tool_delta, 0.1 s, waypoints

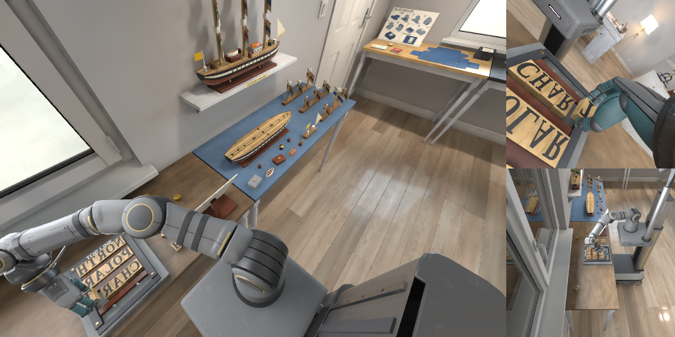R -445 624 70, 0 100 0, 75 0 -67, 34, tips 13 15 104, 18 61 105, 3 61 105. Base. Head -48 50. Camera 696, 0 76 65, 100 0 0

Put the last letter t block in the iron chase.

R503500517500499499485t500508499i500495499m500497499 B500500500 E504499
